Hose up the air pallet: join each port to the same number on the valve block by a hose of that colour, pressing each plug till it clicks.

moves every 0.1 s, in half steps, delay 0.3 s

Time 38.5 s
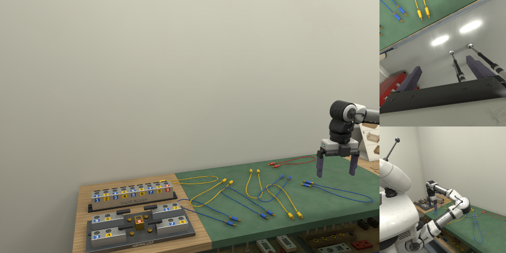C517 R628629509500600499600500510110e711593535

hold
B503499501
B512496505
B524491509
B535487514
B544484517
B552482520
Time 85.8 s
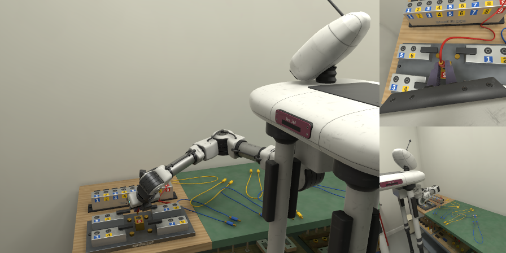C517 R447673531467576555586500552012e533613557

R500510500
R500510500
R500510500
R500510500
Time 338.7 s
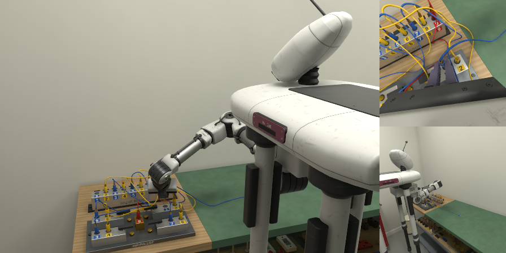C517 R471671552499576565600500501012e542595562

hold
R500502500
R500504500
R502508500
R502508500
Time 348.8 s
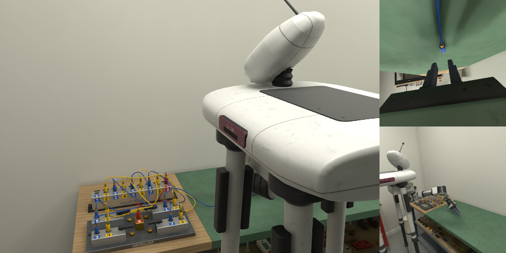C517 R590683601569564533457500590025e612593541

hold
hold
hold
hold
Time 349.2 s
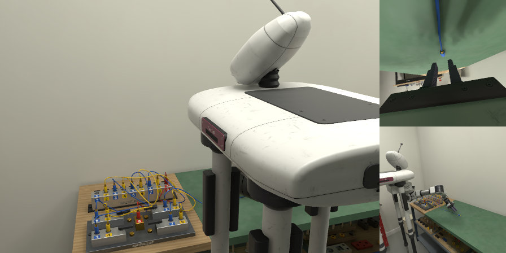C517 R583683598569564533457500590025e605593539

R510506506
R522512513
R532518517
R537524519
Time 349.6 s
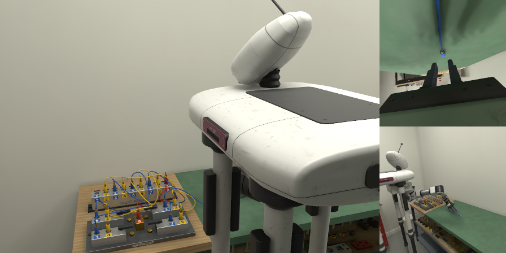C517 R583683598569564533457500590025e605593539

R530530517
R520532511
R510526506
R506516502
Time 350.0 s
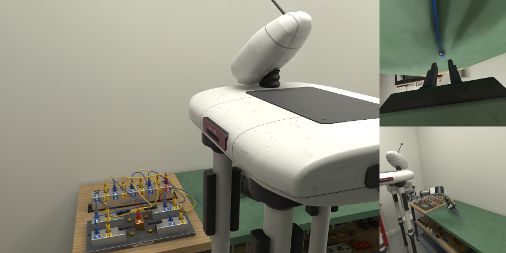C517 R590687602569564533457500590025e607596538

R504510500
R502506502
R500504502
hold
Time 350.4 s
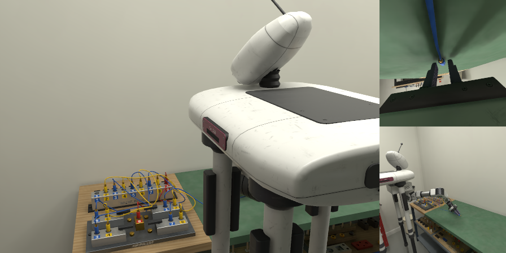C517 R592693603569564533457500590025e607600538

hold
R500500500500500498474
hold
hold
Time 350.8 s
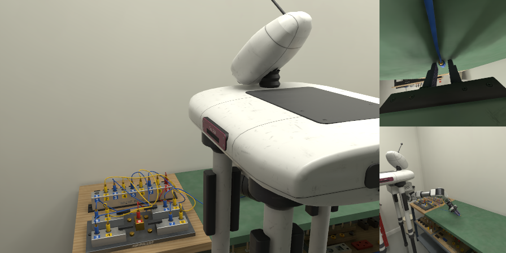C517 R593694604569564533457500590025e607600538

hold
hold
hold
hold
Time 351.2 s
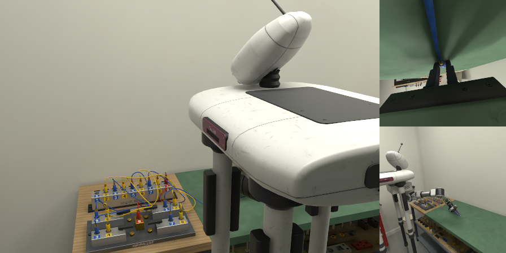C517 R593694604569564533457500590012e607600539

hold
R498482500
R496462498500500502500
R494440496498504504500e504456486
R490422496496510508500e498446486
R478410495494518514500e496446486
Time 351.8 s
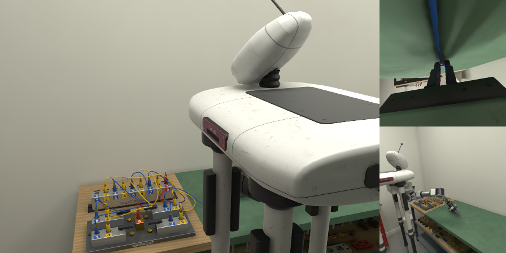C517 R592691604569564533457500590012e607600538

R464408491492526518500e494454488
R444416486493528520500e486466498
R425430482495530522500e480478509
R409452478495530524500e475492521
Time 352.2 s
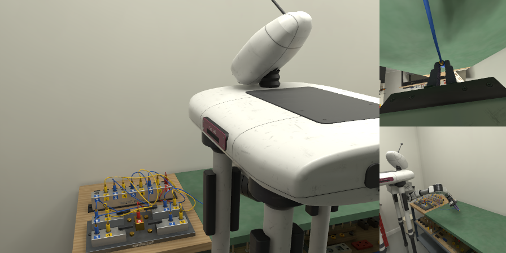C517 R589674602567570525466500594012e607589535

R397472475497530524500e469504529
R391488473497530524500e467514533
R391498473499530524500e467520533
R391502473501530524500e469520531
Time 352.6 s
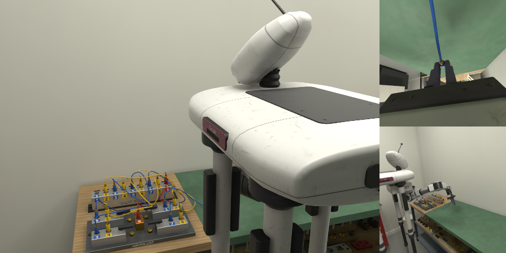C517 R572660598557582508487500599012e604584536

R391502473501530524500e469520529
R391500473503530524500e471518525
R391500473505528524500e471518523
R391500473505528524500e473516521
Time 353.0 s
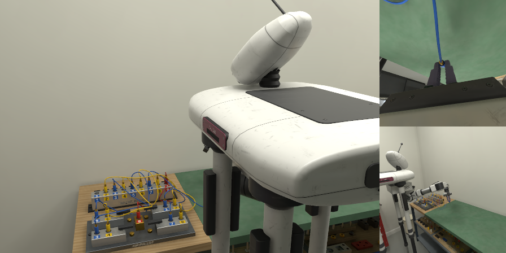C517 R548659592543590496510499600012e596587543

R393502473507530524500e471516521
R391502473509530524500e470512519
R391500475509528522500
R391500475511528522500
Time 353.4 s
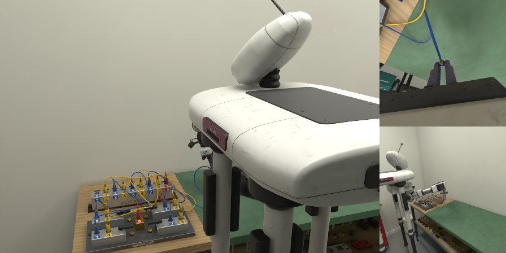C517 R524659586525596492532500595012e590591549

R391500475513530522500e464508517
R391500475513530522500e456502517
R391500477513528520500e450500517
R391500477515528520500e444500518
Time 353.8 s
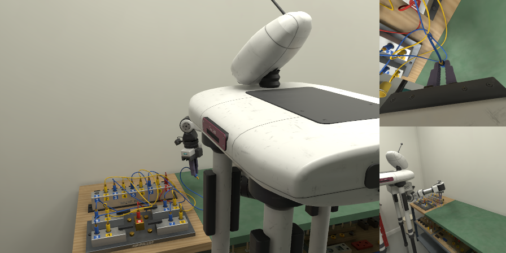C517 R501659580508600496552499585012e582594553

R391500477516528518500e438496516
R391498477516528518500e430492514
R391498477518530516500e420492512
R393498477518530516500e416492508
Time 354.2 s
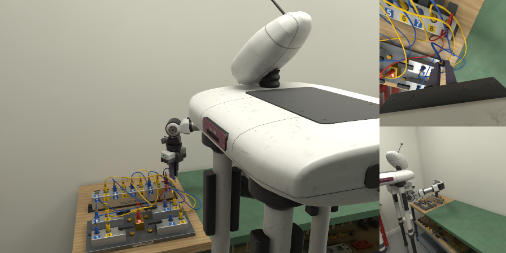C517 R477659575494600506570500572012e571593557

R393500477520528515500e408488502
R393500477520528513500e398488497
R393498479520528511500e392492491
R395498479520528509500e386496483
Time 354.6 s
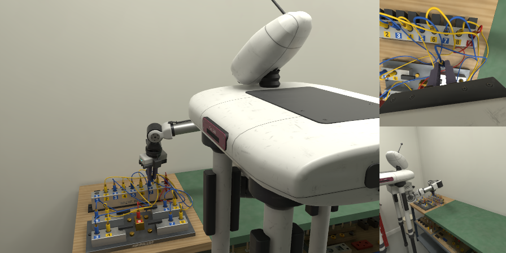C517 R451659569486596524585500552012e548591560

R395498481520528509500e381498473
R396498485522528507500
R396498491522528505500
R398500503522528505500e376518445
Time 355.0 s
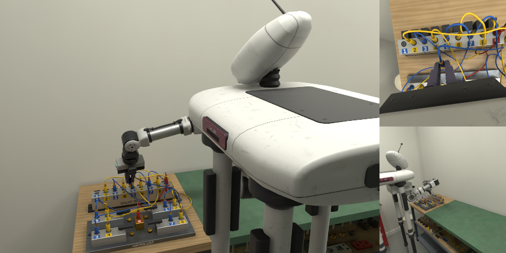C517 R430659565486591538594500535012e530590558

R400502519524526505500e384524437
R415504538522524503500e400536439
R431510552518520502500e416542442
R453520549512514500500e441540454
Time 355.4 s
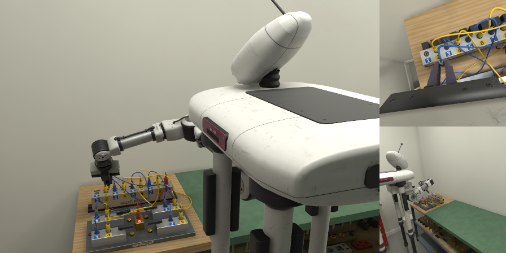C517 R405660565493582557599500512012e497594544

R471528535506506500500e461534469
R487528520e482520484
R496522508502500500500e496516496
R500510504e500510500
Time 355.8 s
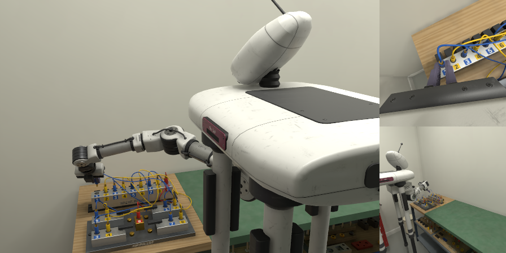C517 R394663573499577564600500501012e484601535

R502504502e500500500
hold
hold
hold
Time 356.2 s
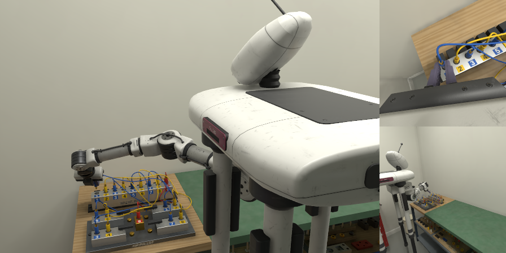C517 R392667575499576565600500501012e481605533

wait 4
R500502500
R500506500
R500510500
R500510500498500502500
R498510500
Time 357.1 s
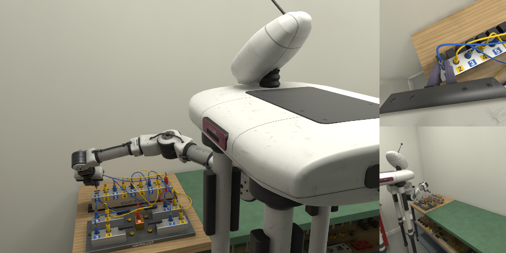C517 R393667575500576565600500501012e481605533

R498508500
R498508500
R500508500
R500510500
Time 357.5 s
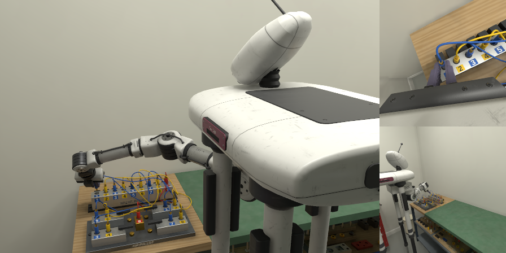C517 R393669575499576564600501501012e482606534

R500510502
R500512500
R500512500
R500510500
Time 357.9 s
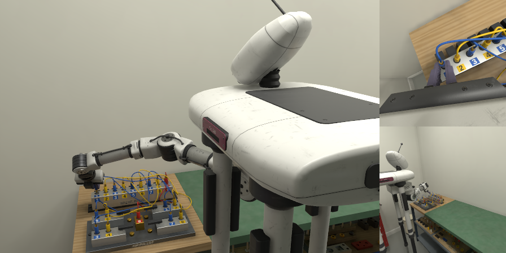C517 R392671575499576564600501501012e481607533

R500512500
R500516500
R500518502
R500518502
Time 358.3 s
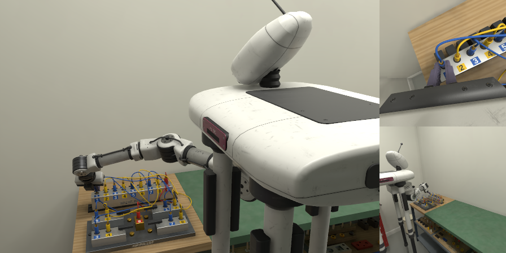C517 R392673575499576565600501501012e481609533

R500520502
R500524502
R500528502
R500532502
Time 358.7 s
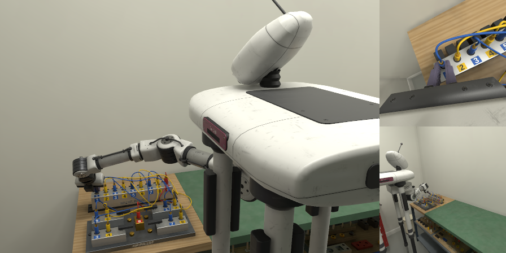C517 R392674575499576565600501501012e481609533

R500534502
R500530500
hold
R500528500
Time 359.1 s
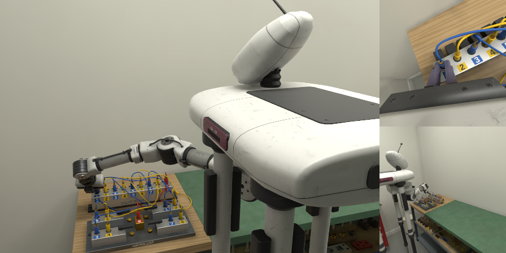C517 R392675575499575566600501501012e481610533

R500522500
R500518500
R500512500
R500508500
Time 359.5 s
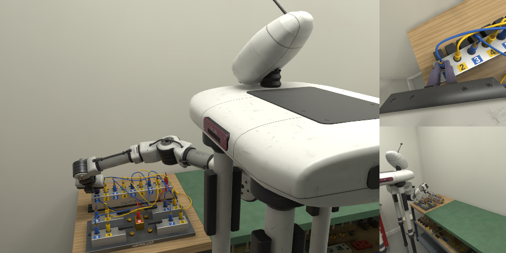C517 R392675575499575566600501501012e481611533

R500504500
R500500500
hold
R500498500
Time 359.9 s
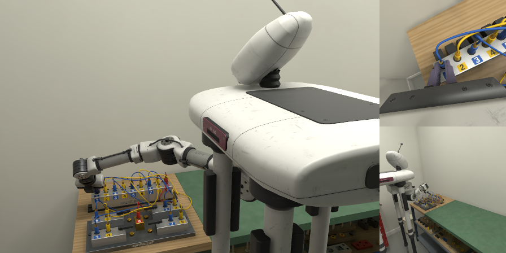C517 R392675575499576565600501501012e481610533

hold
hold
R500498500500500500513
hold
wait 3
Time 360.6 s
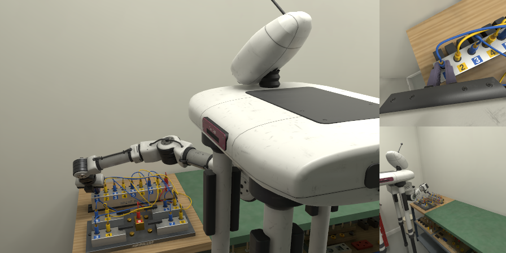C517 R392675575499577564600501501012e481610533

hold
R500496494
R502486486e502480500
R501468476
R499450466
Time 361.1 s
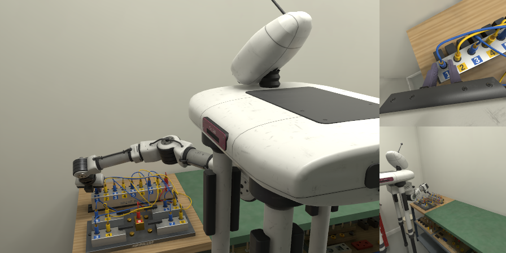C517 R392675575499577564600501501025e481610533

R499436460494500500500
R501424458488500498500
R503416458482500498500e506454498
R501416456478500499500e506456494
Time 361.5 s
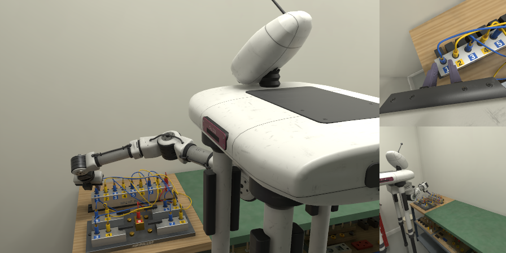C517 R392669570499576565600501501025e482605533

R499414458476500501500e504458492
R499414458476500501500e500462488
R501416462478500499500e498466484
R501424462478500499500e496472482
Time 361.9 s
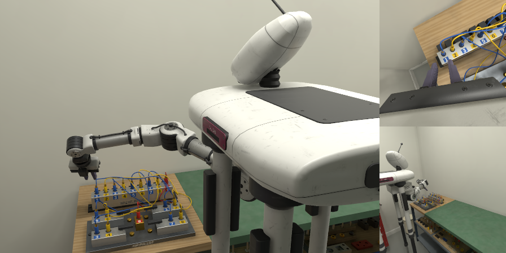C517 R393648560499585553600500501025e483593533

R501436468482500500500e492474484
R501448476490500500500e494476484
R500462482494500500500
R500474486
